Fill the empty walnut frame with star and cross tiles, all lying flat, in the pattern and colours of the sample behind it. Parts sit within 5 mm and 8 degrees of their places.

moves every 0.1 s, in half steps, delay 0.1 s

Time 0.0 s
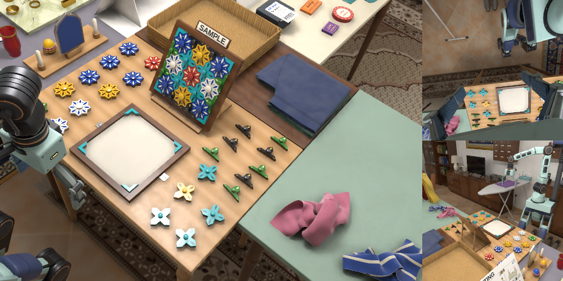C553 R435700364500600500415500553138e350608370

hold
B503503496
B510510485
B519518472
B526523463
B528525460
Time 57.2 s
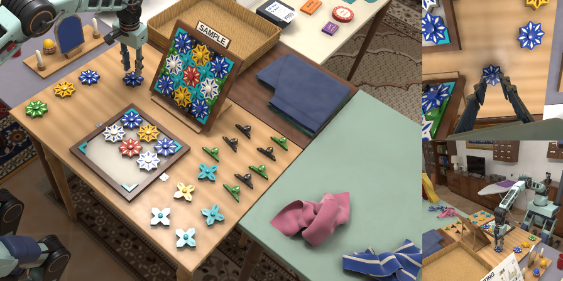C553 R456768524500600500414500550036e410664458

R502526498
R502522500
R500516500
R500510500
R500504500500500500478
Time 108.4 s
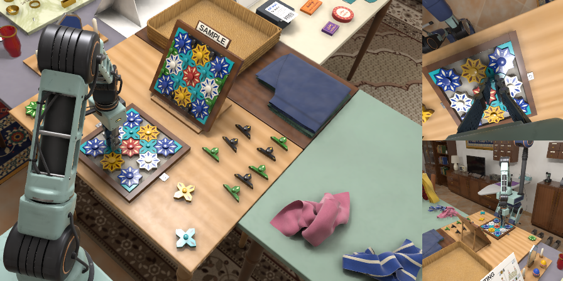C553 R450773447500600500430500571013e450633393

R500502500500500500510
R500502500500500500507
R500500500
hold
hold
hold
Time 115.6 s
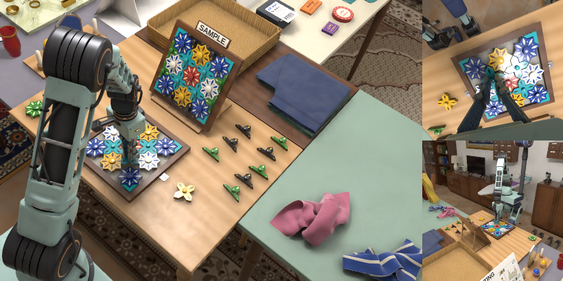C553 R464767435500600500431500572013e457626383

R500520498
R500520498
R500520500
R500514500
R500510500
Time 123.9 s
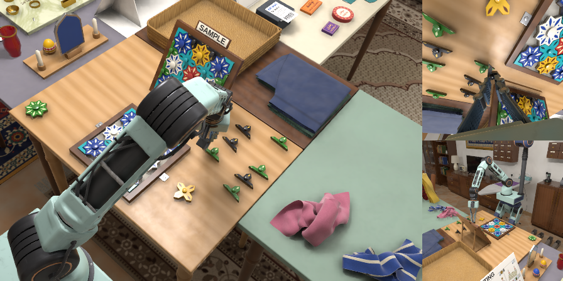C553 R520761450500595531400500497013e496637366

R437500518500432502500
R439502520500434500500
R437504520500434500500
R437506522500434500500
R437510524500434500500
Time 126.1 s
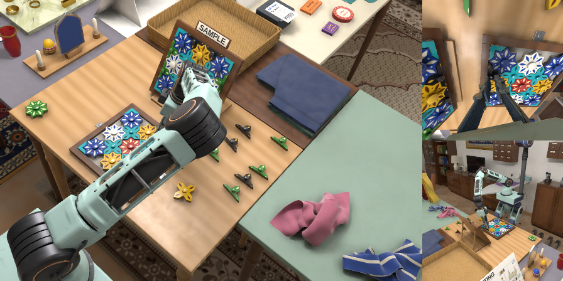C553 R486771462471595510469500405013e507661378

R500512500
hold
hold
R502502500
R502500500500500500510
R500500500500500500507
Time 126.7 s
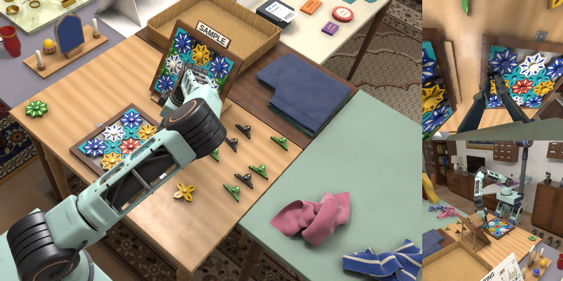C553 R486772462471595510469500405013e507662379

hold
R500500500
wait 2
R500490500
R502478500
R514466495498500498500
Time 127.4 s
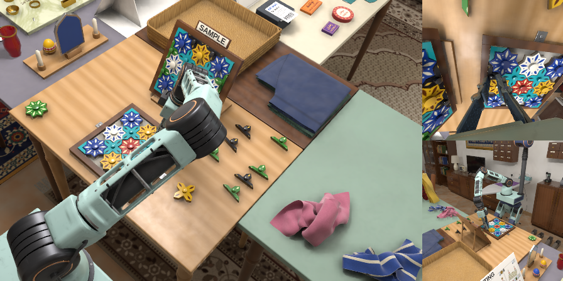C553 R486772462471595510469500405020e507662378

R529460490498500494508
R551464485497498488500
R573474477495496484500
R585490477493496482500
R591502474493498482500
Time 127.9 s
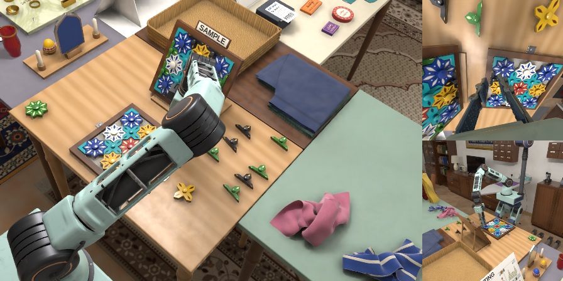C553 R499762457480598506470500404028e506655375

R591510474495498480500
R588516472495496480500e508504494
R579520477495496482500
R565520480497498486500
R543516487497498490500
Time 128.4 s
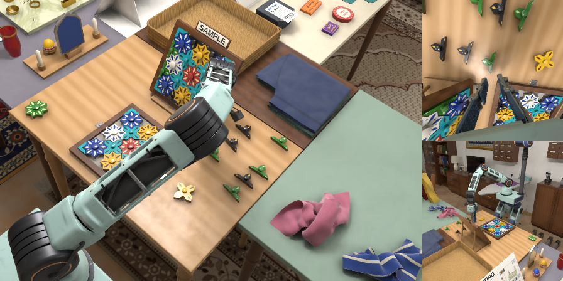C553 R520765451494600501473500404028e507656373

R528512492497500492500
R510506497
hold
R502500500
hold
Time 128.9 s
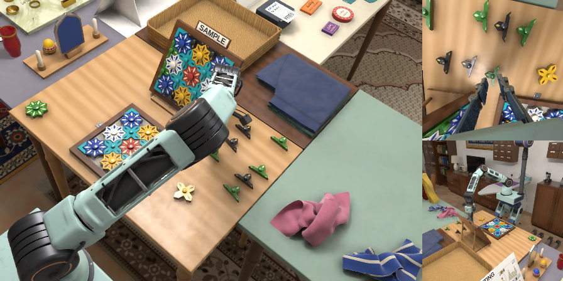C553 R527768449500600500474500404028e508657374

R500500500
hold
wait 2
R498508500
R498516498
R498522498
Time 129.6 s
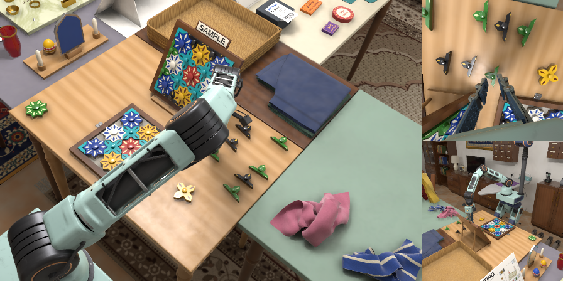C553 R527769449500600500473500404028e508657374

R500522498
R500522500
R500518500
R500510500
R500504500500498500480
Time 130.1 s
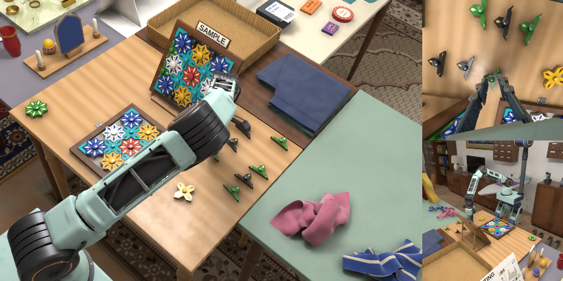C553 R527775448500600500473500404028e508660375

R500500500
R500498500
hold
hold
hold
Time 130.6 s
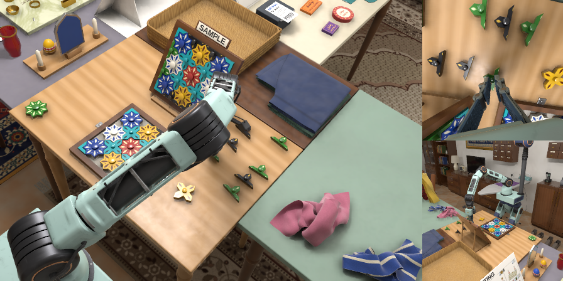C553 R527775448500600500474500403013e508660375

R500486500500502500495
R498472500
R486458503500508500500
R468450508500516500500
R443454518500532500500
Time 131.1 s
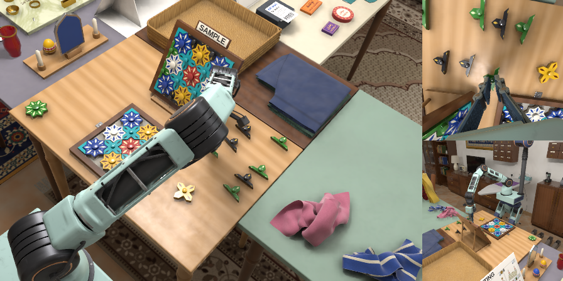C553 R525768449500600500469500405013e507656374

R419466525500544500500
R406484528498552500500e456474529
R402496528498554500500
R400500530500556502500
R402498528500554502500
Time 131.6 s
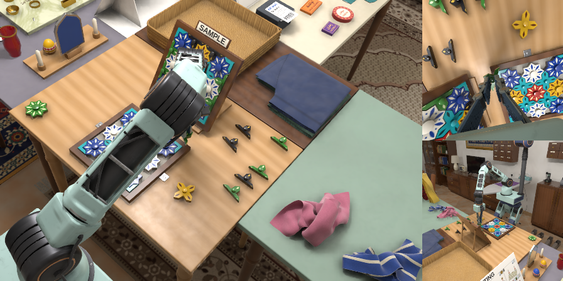C553 R501762456500600500431500427013e496647380

R402500528500554502500
R402500528500556500500
R402502528500556500500
R400504530502556500500
R404508530500554500500
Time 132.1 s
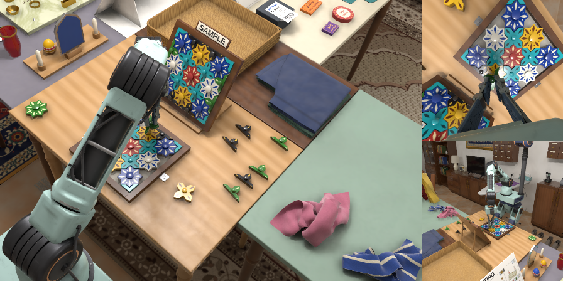C553 R475762464500600500404500472013e480643390

R406512528500554502500
R413514524500548502500
R431512520502540500500
R453510515502528500500
R470508508500516500500
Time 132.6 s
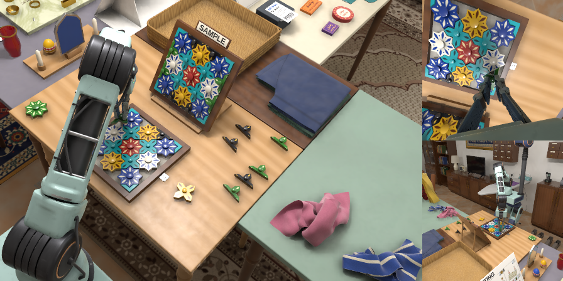C553 R452765471500600500401500515013e464645399

R488502503500508500500
hold
R500500500
hold
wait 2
R500504500
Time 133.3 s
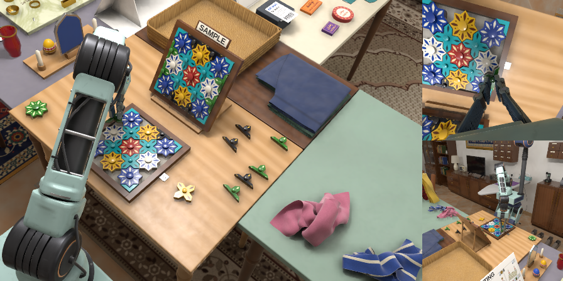C553 R450766472500600500402500521013e461645401

R500512500
R500518502
R500520502
R500520500
R500520500
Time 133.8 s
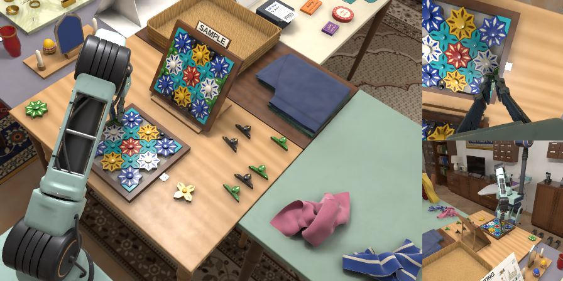C553 R450770472500600500402500521013e461647402

R500516500
R500510500
hold
hold
hold
R500500500500500500510
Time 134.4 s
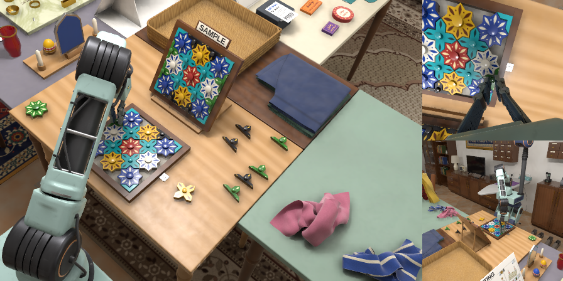C553 R450773472500600500402500521013e461649403

R500500500500500500507
hold
hold
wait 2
R500488500e508498495
R502476498
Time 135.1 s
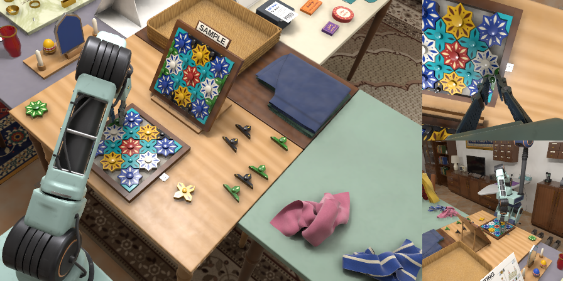C553 R450773472500600500402500521020e461649403

R514464493502498500500
R529456486502494500508
R553460477504492500500
R576470467508488499500
R590486462508486499500
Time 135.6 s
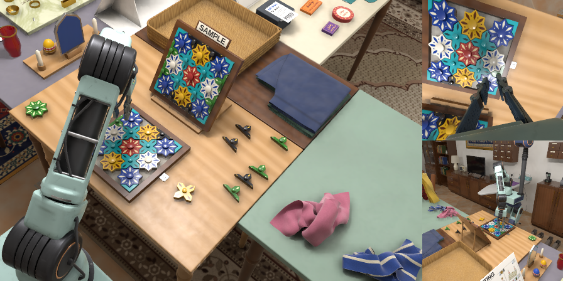C553 R458763468500600503401500516028e468640394

R594496462508486499500
R596502466510486499500
R596500470510486499500
R598500472508486499500
R599500476508486499500
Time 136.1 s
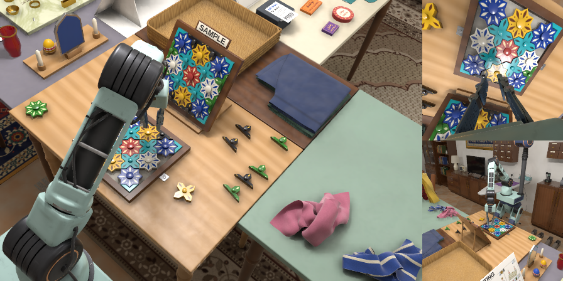C553 R481762459500599512400499504028e479636383

R601500481510486499500
R601500487510486499500
R604502491510486499500
R600502498510486501500e568536462
R601500508510486501500e568546466
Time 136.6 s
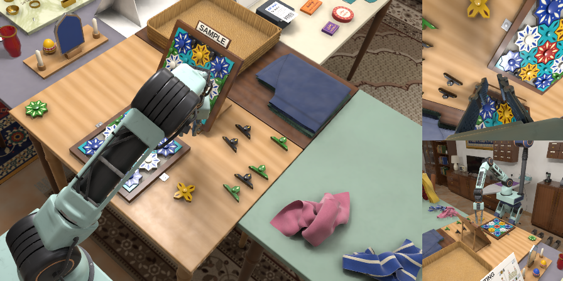C553 R509762454498598521401500490028e494639372

R601500516510486501500
R598504526510486501500
R594508536510488501500
R589512546510488501500
R582514553510486501500
